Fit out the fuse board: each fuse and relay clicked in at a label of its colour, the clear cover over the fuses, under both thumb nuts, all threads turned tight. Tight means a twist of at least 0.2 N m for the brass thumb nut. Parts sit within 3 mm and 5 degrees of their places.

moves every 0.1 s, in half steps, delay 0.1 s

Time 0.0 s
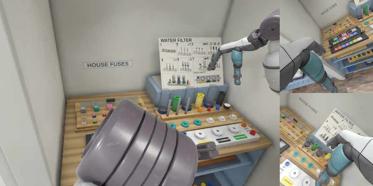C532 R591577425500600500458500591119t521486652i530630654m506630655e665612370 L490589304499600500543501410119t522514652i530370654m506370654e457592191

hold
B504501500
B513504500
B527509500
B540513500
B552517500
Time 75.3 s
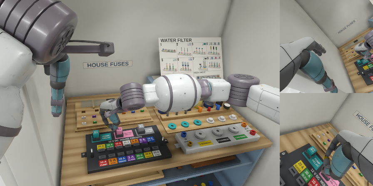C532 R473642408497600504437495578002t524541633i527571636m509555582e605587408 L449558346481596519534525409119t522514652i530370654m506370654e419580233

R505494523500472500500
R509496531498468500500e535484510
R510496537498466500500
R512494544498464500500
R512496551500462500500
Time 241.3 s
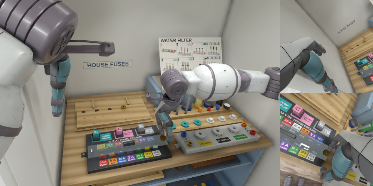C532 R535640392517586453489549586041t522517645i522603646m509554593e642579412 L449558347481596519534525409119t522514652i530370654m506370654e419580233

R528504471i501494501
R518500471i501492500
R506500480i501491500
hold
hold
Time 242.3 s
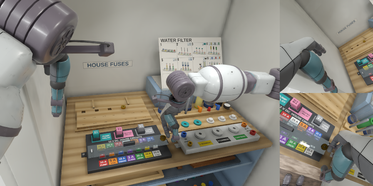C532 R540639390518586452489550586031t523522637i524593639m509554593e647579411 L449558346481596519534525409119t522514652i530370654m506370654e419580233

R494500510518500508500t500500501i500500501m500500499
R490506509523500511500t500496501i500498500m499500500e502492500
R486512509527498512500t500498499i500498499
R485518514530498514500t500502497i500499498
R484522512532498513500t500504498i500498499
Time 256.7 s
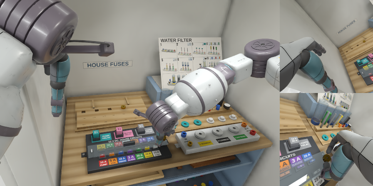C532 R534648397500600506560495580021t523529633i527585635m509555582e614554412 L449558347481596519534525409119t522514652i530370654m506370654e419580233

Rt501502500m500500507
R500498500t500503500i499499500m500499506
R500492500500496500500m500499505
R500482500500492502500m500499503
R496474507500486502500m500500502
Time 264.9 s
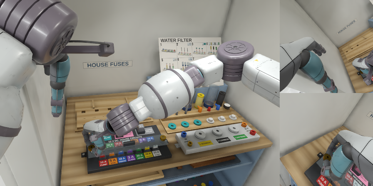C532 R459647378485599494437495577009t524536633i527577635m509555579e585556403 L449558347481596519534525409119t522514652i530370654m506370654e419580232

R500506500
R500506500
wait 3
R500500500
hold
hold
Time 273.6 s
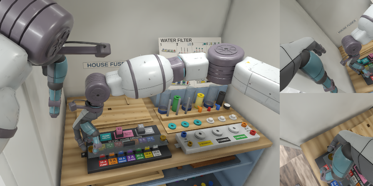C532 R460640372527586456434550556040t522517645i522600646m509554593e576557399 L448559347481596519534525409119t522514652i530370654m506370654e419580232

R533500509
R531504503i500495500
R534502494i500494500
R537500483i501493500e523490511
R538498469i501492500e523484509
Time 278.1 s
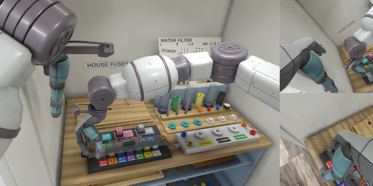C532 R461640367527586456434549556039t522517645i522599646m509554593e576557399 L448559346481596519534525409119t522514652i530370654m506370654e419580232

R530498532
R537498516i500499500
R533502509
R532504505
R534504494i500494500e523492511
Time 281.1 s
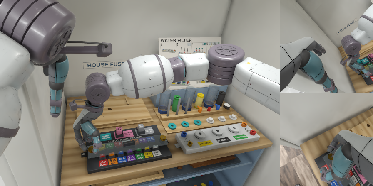C532 R460640372527585456434550556040t522517645i522599646m509554593e576558399 L448559347481596519534525409119t522514652i530370654m506370654e419580233

R533502511i500499500
R532504505i500496500
R534502496i501494500
R534500488i501493500e521490510
R522500487i501493500
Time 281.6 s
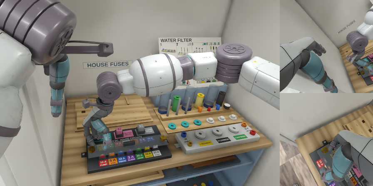C532 R468640376526586456433549556041t522517645i521603646m509554593e584557403 L448559347481596519534525409119t522514652i530370654m506370654e419580232

Ri501494500
hold
hold
R514500482
R522498462i500501500
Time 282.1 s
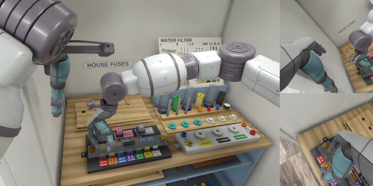C532 R471640374526586456434549556038t522517645i522596646m509554593e586556404 L449559347481596519534525409119t522514652i530370654m506370654e419580232

R495498442e479492490
R453498439i500502500e443498474
R421502479e426510466
R419504533i500503500e440520471
R454500558
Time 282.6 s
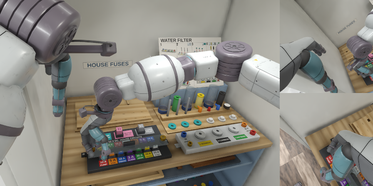C532 R465640364526586456433549556038t522517645i522598646m509554593e579556400 L449558346481596519534525409119t522514652i530370654m506370654e419580233

R501502549
R530500532
R535498519
R533500509
R532502505i499496500
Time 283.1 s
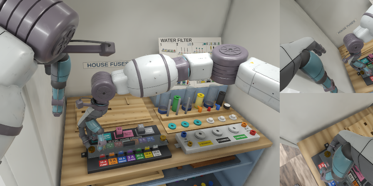C532 R463640375526586456433549556041t522517645i522603646m509554593e579558401 L449558347481596519534525409119t522514652i530370654m506370654e419580232

R534502496i500494500e527488512
R536502486i500493500
R538498471i500492500
R531500458
R493498444i500496500
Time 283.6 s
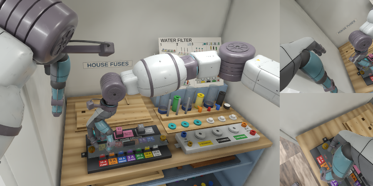C532 R472640373526586456434549556039t522517645i522599646m509554593e587556404 L449558347481596519534525409119t522514652i530370654m506370654e419580232

R450500442i500501500e443498474
R422500483i499504500e426504466
R422502534i499505500
R456500557
R499502548i500501500
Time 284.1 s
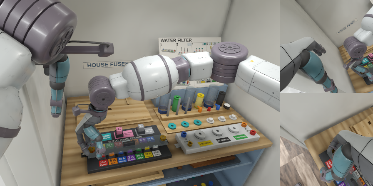C532 R461640367527586456434549556039t522517645i522598646m509554593e576556399 L448558346481596519534525409119t522514652i530370654m506370654e419580232

R528500533
R535500519
R533502509
R534502505e528490514
R534502496i500495500
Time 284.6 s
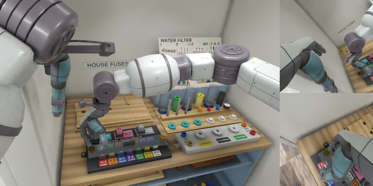C532 R465640375526586456433549556041t522517645i522603646m509554593e581558402 L449558347481596519534525409119t522514652i530370654m506370654e419580232

R536500486i500493500
R538500471i501493500
R531498458i501493500
R493500442i500496500e479492490
R452500441i500501500e443498474
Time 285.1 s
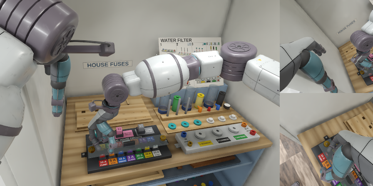C532 R473640371526586456433549556038t522517645i522597646m509554593e588556405 L449558347481596519534525409119t522514652i530370654m506370654e419580232

R422502483e426508466
R422502534i499504500
R456498557
R501502547i500501500
R528500533
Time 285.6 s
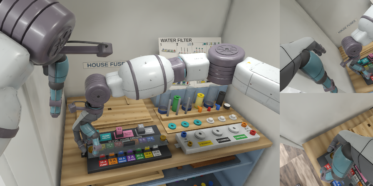C532 R459640370527585456434550556039t522517645i522599647m509554593e575558398 L448559346481596519534525409119t522514652i530370654m506370654e419580232

R535500519
R533500511
R534504506e528492514
R536504498i499493500e527488512
R537500490i500492500
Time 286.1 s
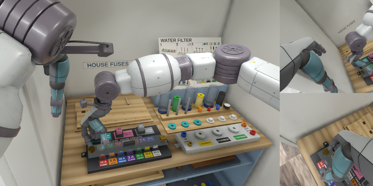C532 R466640376526586456433549556042t522517645i522605646m509554593e582557402 L448559347481596519534525409119t522514652i530370654m506370654e419580232

R524498488i500492500
Ri500494499
Ri500499500
Ri500502500
Ri499503500
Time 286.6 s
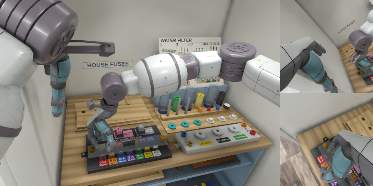C532 R471640374526586456433549556038t522517645i522596646m509554593e586556404 L449558346481596519534525409119t522514652i530370654m506370654e419580232

R500500500i499505500
R497496507t502503494i501499494
R492492520t502507488i502494489
R489490525500498502500t502510489i502491490
R489494515504492507500t501510494
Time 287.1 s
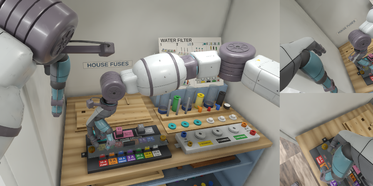C532 R470639376526586456433549556034t523521639i523595640m509554593e586556404 L449558346481596519534525409119t522514652i530370654m506370654e419580232

R490498502505486513500t500501501i500499500
R489502496507482515500t500496501i500498500
R487506497508480517500t500498500i500496500
R483508498509478521500t501502498i501496499
R481512498509476522500e514516507
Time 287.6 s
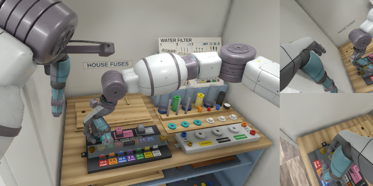C532 R467639378522590463423539550027t524524635i525589636m509554593e587558404 L449558346481596519534525409119t522514652i530370654m506370654e419580232

R480516501509476522500t500504499e512516506
R480518501510476524500t500501500i500498500e512520506
R481516498510474524500t500503499i500496499m500500498
R485516497510474524500t500501500i499500500m500500501
R487516499509476522500t500501500i500501500m500500501
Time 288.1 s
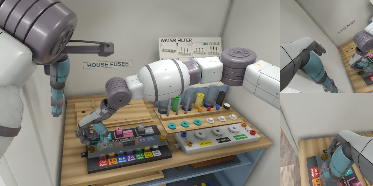C532 R461643378511596475408519533020t524529633i525585635m509554592e591562406 L449558347481596519534525409119t522514652i530370654m506370654e419580232

R492514500509478521500
R496514499506478519500
R498510499506480519500
R500508500506484515500
R500506500505490511500
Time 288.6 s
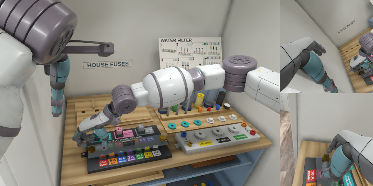C532 R459647378497599484401500514020t524530633i525586635m509554593e596570407 L449558347481596519534525409119t522514652i530370654m506370654e419580232

hold
hold
hold
R501504498t500503500i500497500
R501506496t500505500i501495500
hold
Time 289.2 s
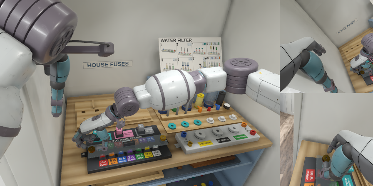C532 R459647378493599486401495510019t524530633i525585635m509554593e598572408 L449558346481596519534525409119t522514652i530370654m506370654e419580232

Ri501495500
Rt500502500i500496500
Rt500497500i500496500
Ri500496500
Ri501496500
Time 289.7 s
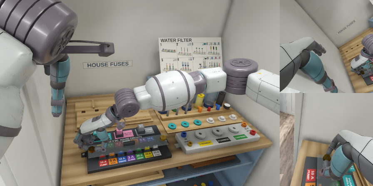C532 R459648378493599486401495510011t524534633i526578635m509554593e598572408 L449558347481596519534525409119t522514652i530370654m506370654e419580232

Rt500504499i500498499m500500499
Rt501511497i502493496m500500496
Rt501517494i502487493m500499496
R502500500t502516494i503486493m500500496
Rt502517493i503484492m500500496
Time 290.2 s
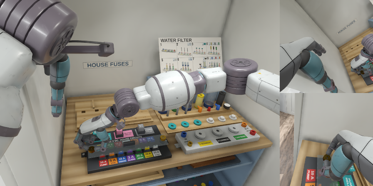C532 R459648378493599486401495510009t524536633i527576635m509554590e598572408 L449558347481596519534525409119t522514652i530370654m506370654e419580232

Rm500500496
R500502500500506500500t501516493m500500496e498492500
R501502498500518500500m500500496
R501502498500530500500
R502502500500534500500m500500496
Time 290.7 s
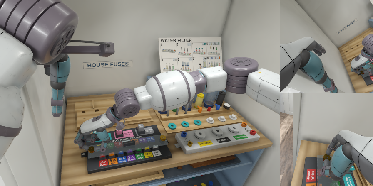C532 R459648378492599486401495515008t524537633i528576635m509554584e598571408 L449558347481596519534525409119t522514652i530370654m506370654e419580233

R502502500500534500500
R502502500500534500500e495512497
R502502500500536500500t503516493i502483491m500501498
R502502500500536500500
R502502500500536500500
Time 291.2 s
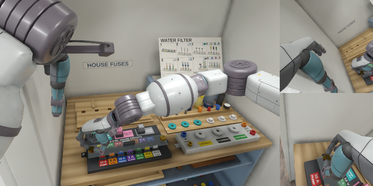C532 R459648378488599488410494543008t523537633i528576635m509555580e597574408 L449558347481596519534525409119t522514652i530370654m506370654e419580232

R502502500500536498500e480510492
R502502500501536498500
R502502500502536500500
R502502500500536500500
R502502501500536500500e473508488
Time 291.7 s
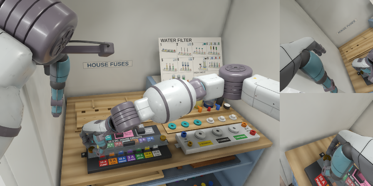C532 R459648378485599493427494568009t522537633i527576636m509555579e593578406 L449559346481596519534525409119t522514652i530370654m506370654e419580233

R502502501500530498500
R502502501501522498500
R502502501502516500500
R504502501500514500500t507516493i503483491
R504502501500514500500
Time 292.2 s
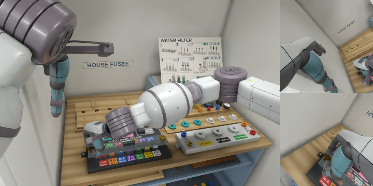C532 R459648378484599496443494582009t520537633i527577636m509555579e588579404 L449559346481596519534525409119t522514652i530370654m506370654e419580232

R500500500500498500500
hold
hold
hold
R500500500
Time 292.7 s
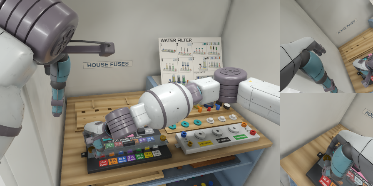C532 R459648378484599496444494582009t522537633i528576636m509555579e588580404 L449558347481596519534525409119t522514652i530370654m506370654e419580232

Rt505511496i501488494
Rt501503499i500497499
Rt500499500i500501500
hold
Rt500498500i500501500
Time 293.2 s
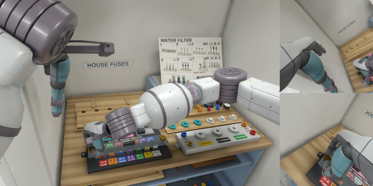C532 R459648378484599496444494583010t521536633i528577636m509555579e588580404 L449558347481596519534525409119t522514652i530370654m506370654e419580232

Ri500501500
Rt500496500i500504500
Rt502493500i499510499m500499505
Rt502490501i498512499m500498509
Rt502493500m500498509
Rt501498500i498504500m500500508
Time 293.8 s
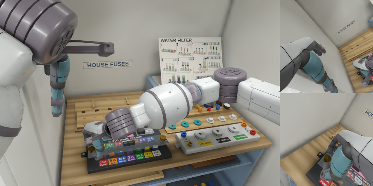C532 R459648378484599496444494583024t523526634i526588635m509554585e588580404 L449558347481596519534525409119t522514652i530370654m506370654e419580232

Rt501501500m500501505
Rt501501500m500501504
R500498500
R500496500
R500488500
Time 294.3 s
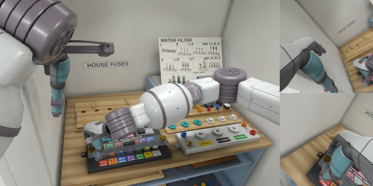C532 R459648378484599496444494583026t524526633i525590635m509554592e588580404 L449558347481596519534525409119t522514652i530370654m506370654e419580232

R502478500500502500500
R508464498500504500500e501476504
R517454494500506500500e503468505
R529442491500508500500e512462509
R544438488500508498500
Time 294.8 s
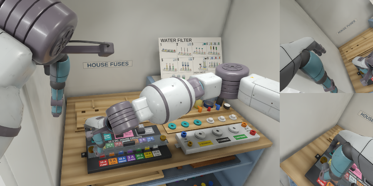C532 R461639377483599497447494585026t524526633i525590635m509554593e589576404 L449558347481596519534525409119t522514652i530370654m506370654e419580232

R564438483500506498500
R576444481500506498500
R581454479500506498500e549472517
R578464480500508498500e544474514
R569474480500508498500e538480512
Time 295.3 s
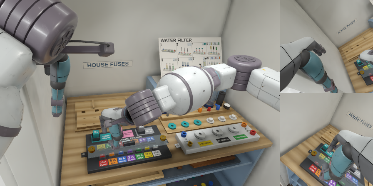C532 R479625372483599498452494588026t524526633i525590635m509554593e599568408 L449558347481596519534525409119t522514652i530370654m506370654e419580232

R561482482500506498500e533488509
R550486486499506496500
R539488491
R529494493500504498500
R519496496500504498500
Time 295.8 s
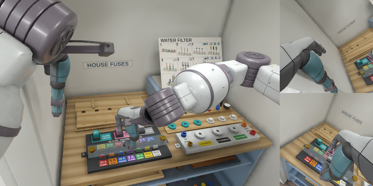C532 R492621369484599498457494590026t524526633i525590635m509554593e607565411 L449558347481596519534525409119t522514652i530370654m506370654e419579232

R509498496
hold
hold
hold
hold
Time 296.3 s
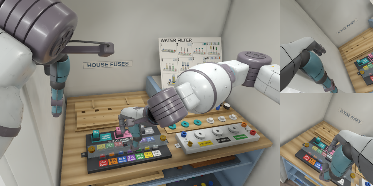C532 R494621368485599498458495591026t524526633i525590635m509554593e608565411 L449558347481596519534525409119t522514652i530370654m506370654e419580232

hold
hold
hold
hold
hold
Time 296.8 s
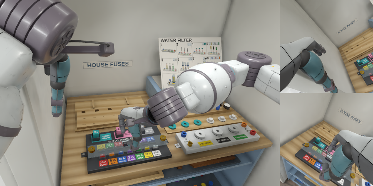C532 R494621368485599498458495591026t524526633i525590635m509554593e608565411 L449558347481596519534525409119t522514652i530370654m506370654e419580232

hold
hold
hold
hold
hold
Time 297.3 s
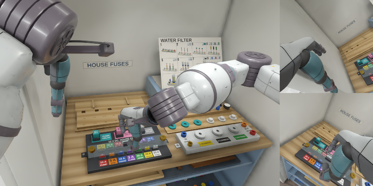C532 R494621368485599498458495591026t524526633i525590635m509554593e608565411 L449558347481596519534525409119t522514652i530370654m506370654e419580232

done
